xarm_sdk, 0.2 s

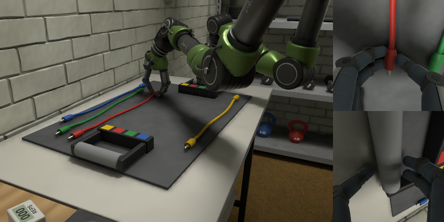R 461 -328 31, 18 40 -90, -1 91 41, 44, tips 0 -31 146, 12 30 147, -12 30 147. L 570 -133 25, 0 0 -100, 100 1 0, 11, tips 0 17 145, 12 -11 147, -12 -11 146. Base. Camera 34 751 349, 45 -81 -36, -87 -49 1
right.set_servo_cartesian([460.6, -328.1, 30.6, 155.7, 9.5, 176.4])
right.set_gripper_position(293)
right.move_thumb(0.0, -31.0, 145.6)
right.move_index(11.5, 29.7, 146.5)
right.move_middle(-11.5, 29.6, 146.6)
left.set_servo_cartesian([570.1, -133.5, 25.0, 179.9, 0.2, 90.4])
left.set_gripper_position(72)
left.move_thumb(0.0, 17.1, 145.3)
left.move_index(11.5, -10.7, 146.7)
left.move_middle(-11.5, -10.8, 146.4)
base.move(0.0, 0.0, 0.0)

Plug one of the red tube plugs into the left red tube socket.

right.set_servo_cartesian([460.8, -328.2, 30.8, 155.7, 9.5, 176.4])
right.move_thumb(0.0, -31.1, 145.4)
right.move_index(11.5, 29.9, 146.4)
right.move_middle(-11.5, 29.9, 146.5)
left.set_servo_cartesian([561.1, -134.3, 58.6, 181.2, 0.2, 89.6])
left.set_gripper_position(0)
left.move_thumb(0.0, -21.8, 119.3)
left.move_index(11.5, 19.8, 128.2)
left.move_middle(-11.5, 19.4, 128.5)
base.move(0.1, 0.1, 0.0)
